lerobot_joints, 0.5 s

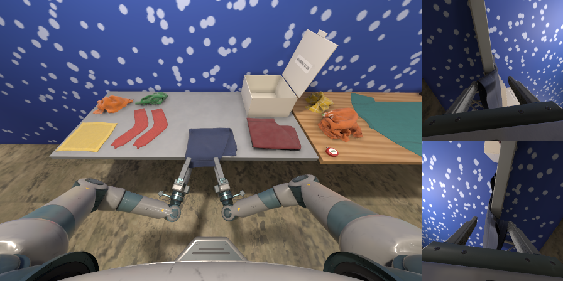R joints 42 20 -118 89 -67 -90 31, 562 -26 -16, 95 26 17, 17 0 -98, 90. L joints 42 32 -116 93 -73 -87 36, 560 121 -16, 95 -26 17, -17 1 99, 90. Torso joints 727. Base. Head 0 49. Camera 133 1 670, 66 0 -75, 0 -100 0
{"right_j1.pos": 42.4, "right_j2.pos": 20.2, "right_j3.pos": -117.6, "right_j4.pos": 89.4, "right_j5.pos": -66.8, "right_j6.pos": -90.2, "right_j7.pos": 30.9, "right_grip.pos": 70, "left_j1.pos": 41.6, "left_j2.pos": 31.6, "left_j3.pos": -116.3, "left_j4.pos": 93.4, "left_j5.pos": -72.8, "left_j6.pos": -87.0, "left_j7.pos": 36.4, "left_grip.pos": 70, "t1.pos": 727.5, "forward.pos": 0.0, "left.pos": 0.0, "turn_left.pos": 0.0, "pan.pos": 0.0, "tilt.pos": 48.6}

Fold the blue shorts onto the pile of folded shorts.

{"right_j1.pos": 42.5, "right_j2.pos": 21.3, "right_j3.pos": -117.5, "right_j4.pos": 93.8, "right_j5.pos": -67.1, "right_j6.pos": -91.3, "right_j7.pos": 27.7, "right_grip.pos": 51, "left_j1.pos": 42.2, "left_j2.pos": 32.7, "left_j3.pos": -117.5, "left_j4.pos": 97.2, "left_j5.pos": -73.1, "left_j6.pos": -88.7, "left_j7.pos": 34.0, "left_grip.pos": 51, "t1.pos": 726.6, "forward.pos": 0.0, "left.pos": -0.1, "turn_left.pos": 0.0, "pan.pos": 0.0, "tilt.pos": 48.6}
